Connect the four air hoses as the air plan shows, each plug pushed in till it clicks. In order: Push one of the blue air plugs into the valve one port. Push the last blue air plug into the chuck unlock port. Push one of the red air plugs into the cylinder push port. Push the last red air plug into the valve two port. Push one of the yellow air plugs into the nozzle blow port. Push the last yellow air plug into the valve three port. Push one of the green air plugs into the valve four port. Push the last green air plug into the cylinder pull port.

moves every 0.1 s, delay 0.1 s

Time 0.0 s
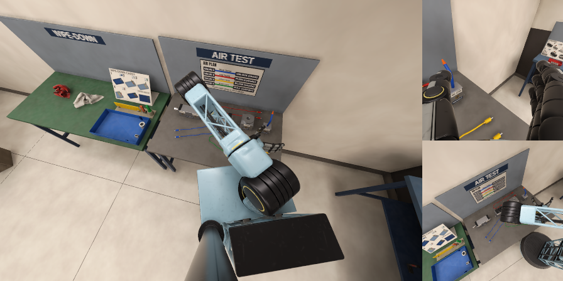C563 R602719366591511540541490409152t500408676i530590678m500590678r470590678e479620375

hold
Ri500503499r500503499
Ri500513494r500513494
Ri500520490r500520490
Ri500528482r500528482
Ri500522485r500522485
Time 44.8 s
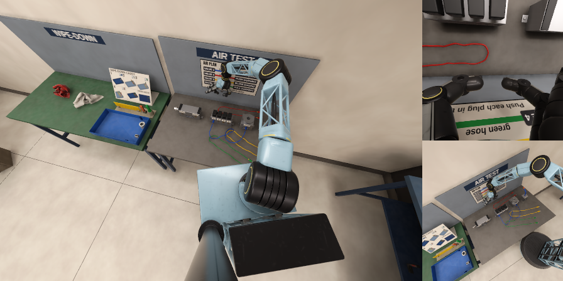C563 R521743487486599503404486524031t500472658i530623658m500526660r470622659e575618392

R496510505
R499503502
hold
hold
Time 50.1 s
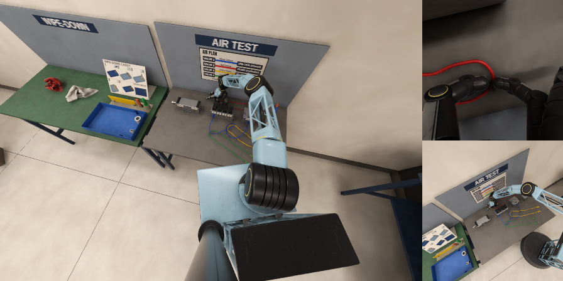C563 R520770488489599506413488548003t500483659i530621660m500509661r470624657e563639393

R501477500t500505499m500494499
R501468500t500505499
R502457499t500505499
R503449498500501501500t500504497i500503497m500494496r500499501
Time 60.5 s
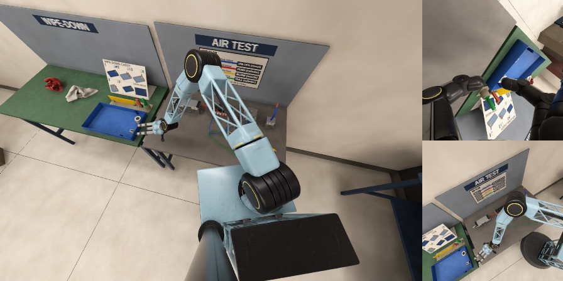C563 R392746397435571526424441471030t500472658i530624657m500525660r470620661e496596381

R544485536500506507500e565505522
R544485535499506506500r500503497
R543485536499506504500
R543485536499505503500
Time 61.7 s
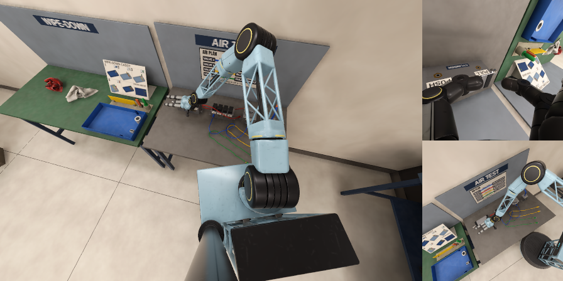C563 R446727442447578534417444499030t500472658i530625656m500525660r470625657e538575386

R535487532491507483500
R536489532491507482500
R538493534492508483500
R538498534494508485500
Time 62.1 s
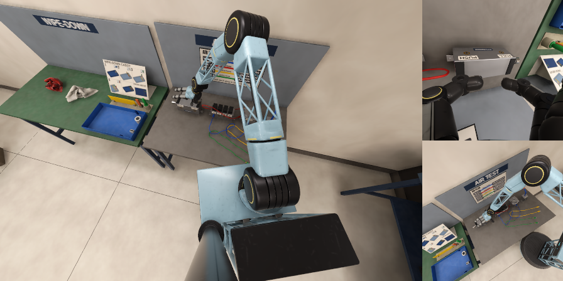C563 R460723454466590529409461512030t500472658i530625656m500525660r470625657e527568381

R535504531496507488500
R529509526498505492500
R522511519499504495500
R517510514500503497500
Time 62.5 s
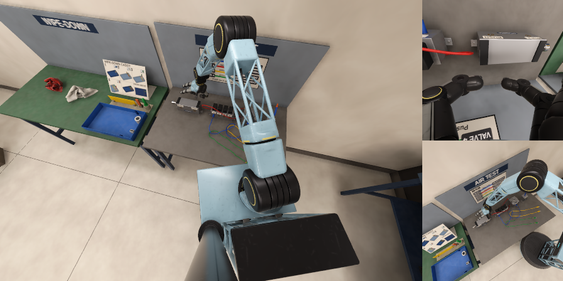C563 R474724466482595524405477522030t500472658i530625656m500525660r470625657e519570381

R509505508
hold
hold
hold
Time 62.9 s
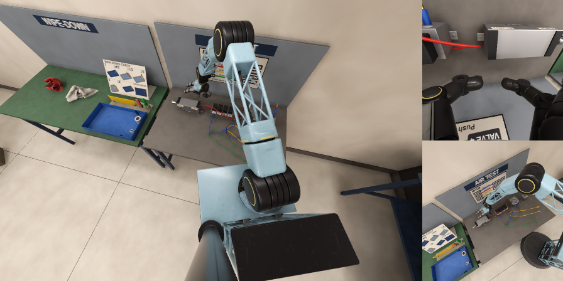C563 R478727470485596525405479525030t500472658i530625656m500525660r470625657e519574382

hold
R502501499501497499500
R503501497501493498500
R504502495501489498500
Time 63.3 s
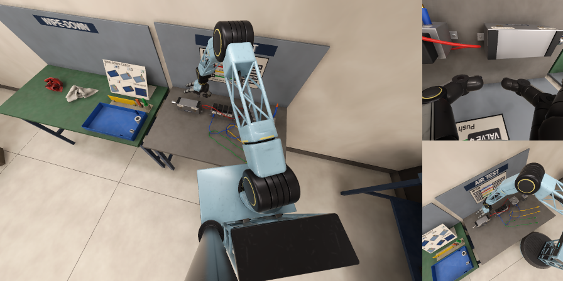C563 R479727470486596525405480523030t500472658i530625656m500525660r470625657e519574382

R505503495501487498500
R507504493501484498500
R507505492501482498500
R507504492502481498500
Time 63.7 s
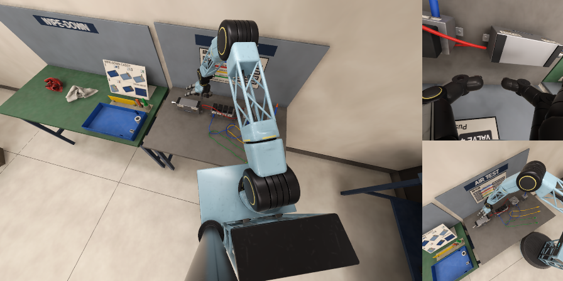C563 R480728467484596524402483506030t500472658i530625656m500525660r470625657e524574383

R507504493502481498500e517501503
R507504492502481497500e517502503
R507505492502481497500e519502503
R508505492502481498500
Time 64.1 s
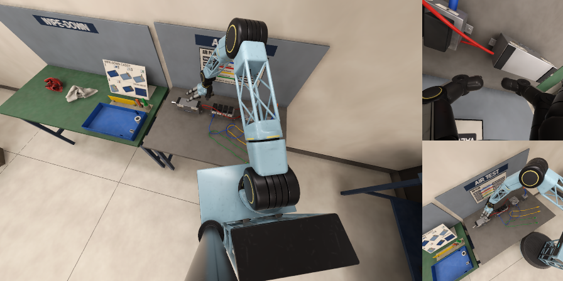C563 R483730464481596522403486479030t500472658i530625656m500525660r470625657e531574385

R508504492502482498500
R508504492502482498500
R506504492503481498500
R508505493503481499500
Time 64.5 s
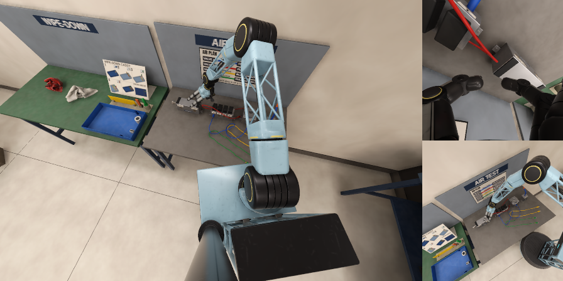C563 R486731461479596520412491454030t500472658i530625656m500525660r470625657e539575386

R508505492503481499500
R508504492503482499500
R507504492503482498500
R507504493502483498500
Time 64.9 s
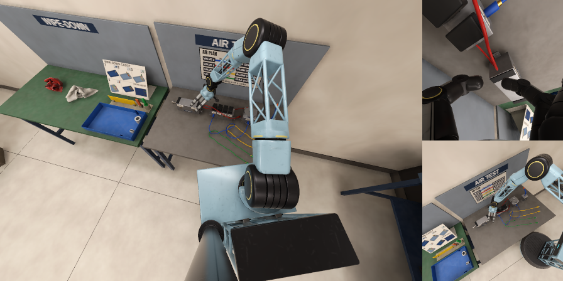C563 R489733458476595519427495432030t500472658i530625656m500525660r470625657e549577387

R506505494502485499500
R505509496502487499500
R500515497502489500500
R497521500501493500500
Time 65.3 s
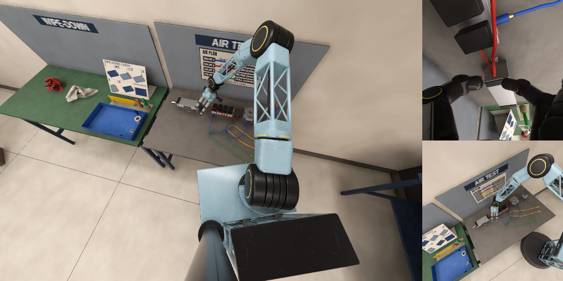C563 R491735456474595517444499417030t500472658i530625656m500525660r470625657e555580388

R495524502501497500500
R494523503
R494519503
R496514502
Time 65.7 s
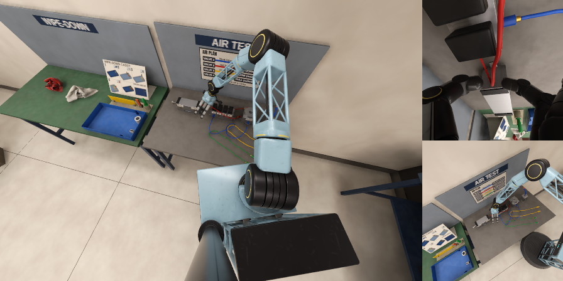C563 R490744456473595516450500414030t500472658i530625656m500525660r470625657e555588391

R498510502
R498506500
hold
R500499501
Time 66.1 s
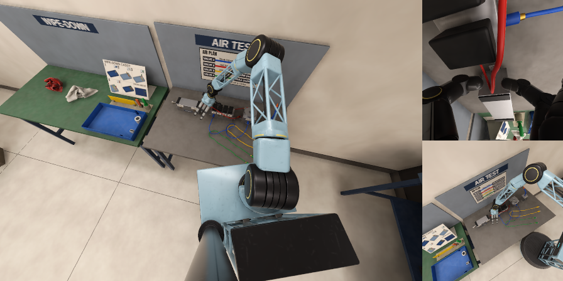C563 R488749457473595516449500414030t500472658i530625656m500525660r470625657e554592392

hold
hold
hold
Rt500502500m500498500
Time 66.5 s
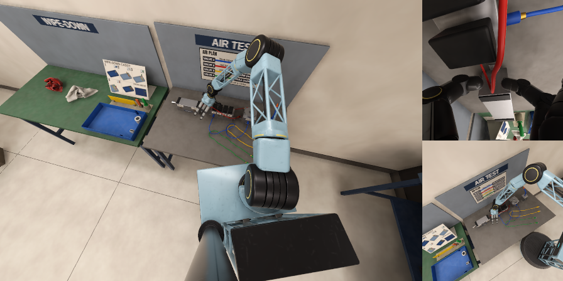C563 R488749457473595516449501414030t500472658i530625656m500525660r470625657e554592392

Rt500505500m500495500
Rt500505500m500495500
Rt500504500m500495500
R500500500499501500500t500503500m500495500
Rt500503500m500495500
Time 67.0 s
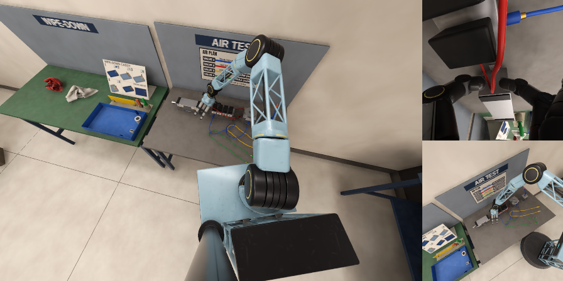C563 R488749457473595516449501414021t500476658i530625656m500521660r470625657e554592392

Rt500503500m500495500
Rt500504500m500495500
Rt500504500m500495500
R500500500500501500500t500505500m500495500
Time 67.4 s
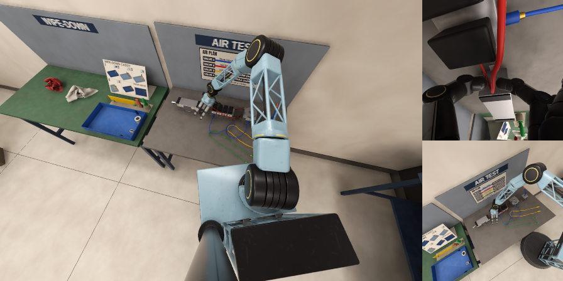C563 R488749457473595516449500414013t500479658i530625656m500515660r470625657e554592392

Rt500505499m500495500
R500499500t500505499m500495500
R500494500t500505499m500496500
R500488500t500504500
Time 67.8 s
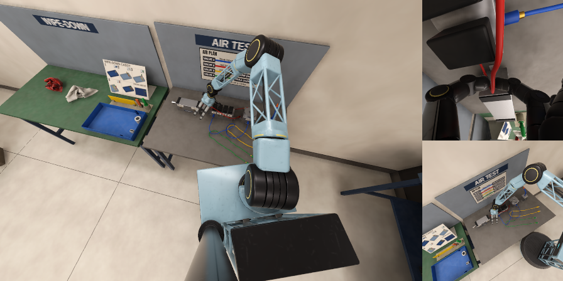C563 R488749457474595516448500415002t500484658i530625656m500509660r470625657e553592392

R500478499t500504500m500497500
R500470499t500505500m500495500
R501459500500500501500
R503452499t500505500
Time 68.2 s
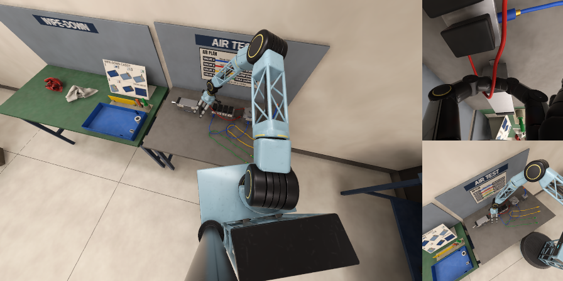C563 R488741457474595516448500415000t500488658i530625656m500507661r470625657e554586390

R507447499499501501500t500503497i500499501m500493495r500499501
R510445498499502502500t500509494i500496504m500483489r500494506
R513446498499503503500t500514489i500493506m500475481r500493506e522463480
R517447496499504503500t500516489i500493506m500473480r500493506e524465479
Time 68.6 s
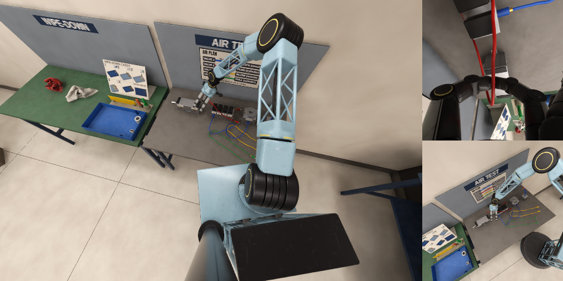C563 R491721457472595517446499416000t500489658i530624657m500506661r470624658e561571384

R520447496498505503500t500515490i500492506r500492506e529468477
R523448495498505504500i500492506r500492506e534471476
R527450495497506505500i500492506r500492506
R529452495497506505500i500492505r500492505
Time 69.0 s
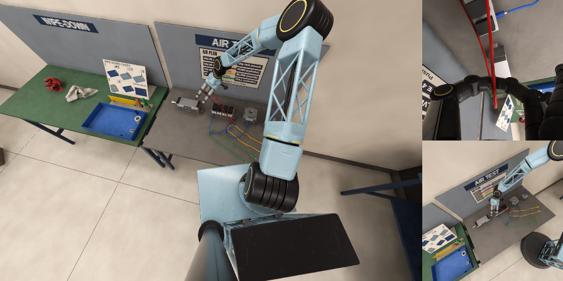C563 R498699455469594518441496419000t500490657i530615665m500506661r470614666e571557375

R530452494497507506500i500492505r500492505
R530452494498507506500i500492505r500493504
R531453494497507506500i500492505r500493504
R530453494497506506500i500492504r500494503
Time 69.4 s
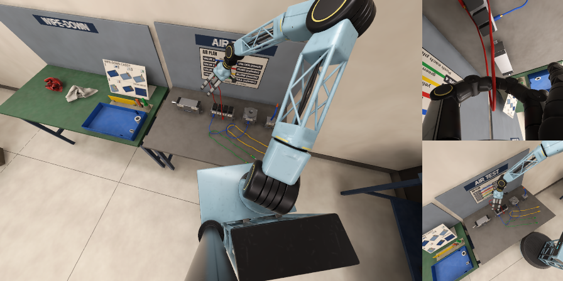C563 R510680452464592518434489425000t500490657i530605671m500506661r470605671e585547363

R530453494497506506500r500495502
R531453494497507506500i500496502r500496502
R531452494497507506500i500496501r500496502
R531452494496506506500i500497501r500496502
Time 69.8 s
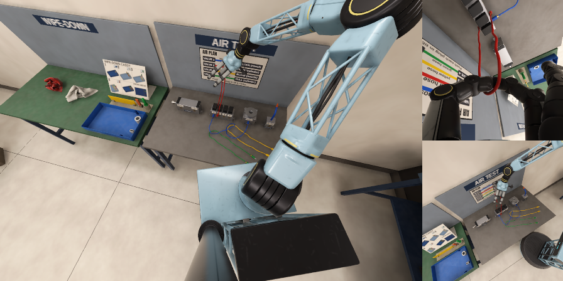C563 R521661450459589519429482432000t500490657i530598675m500506661r470598675e597539350

R531452495496506506500r500497501
R531453495496506506500
R530453494497506506500
R530453494497506506500
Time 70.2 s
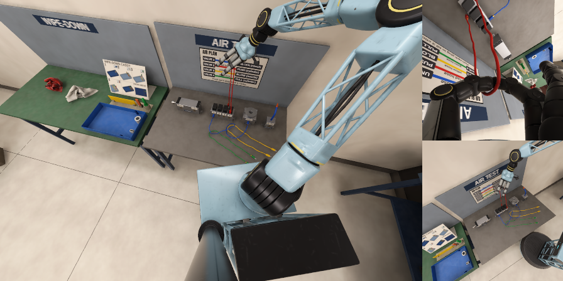C563 R535639447454587519424472441000t500490657i530595676m500506661r470594676e606532334

R529455495497506505500
R527459496496506505500
R522464497497505505500
R519470497497504504500
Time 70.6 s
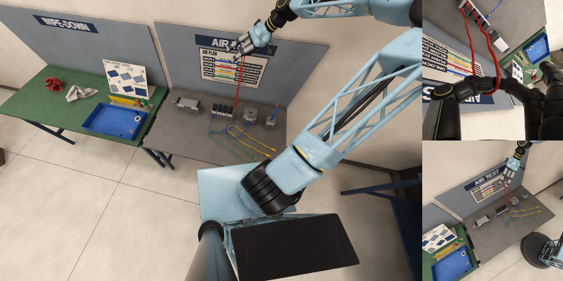C563 R545623445450584520422466448000t500490657i530595676m500506661r470594676e609528326

R515478497498502503500
R511484498499502502500
R505492499
R502496500
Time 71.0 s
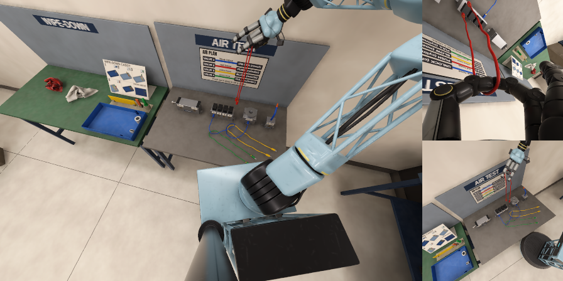C563 R551614444447583520421461452000t500490657i530595676m500506661r470594676e610526321

hold
hold
R500500500
hold
